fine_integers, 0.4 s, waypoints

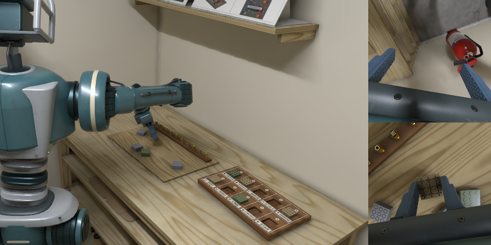R 484 -388 952, 5 -40 -92, -99 -13 0, 37. L 317 156 1373, 0 0 -100, 0 100 0, 110. Base. Camera -1032 -379 1688, 91 -8 -41, -7 -100 5
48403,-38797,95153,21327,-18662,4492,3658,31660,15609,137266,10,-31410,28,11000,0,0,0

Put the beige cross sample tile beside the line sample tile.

35651,-47803,96519,17868,-21533,3721,1957,31646,15612,137267,10,-31417,19,11000,0,14,-1
